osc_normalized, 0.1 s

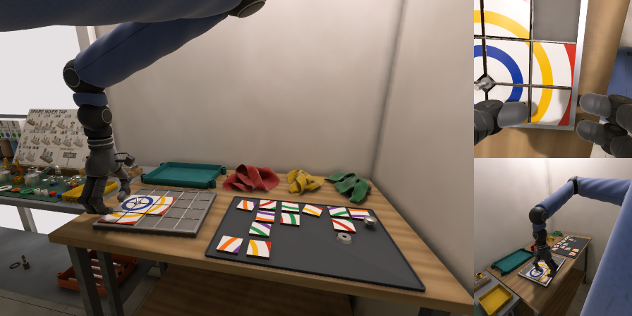R 502 65 66, 1 0 -100, -90 -44 -1, 50, tips 0 -37 161, 15 36 162, -15 36 162. Base. Camera 225 -571 390, 79 54 -29, 56 -83 -1

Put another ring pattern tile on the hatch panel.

[0.043, -0.134, 0.017, 0.000, 0.000, 0.000, 0.33, 0.000, 0.000, 0.000, 0.000, 0.000, 0.000, 0.000, 0.000, 0.000, 0.000, 0.000, 0.000]
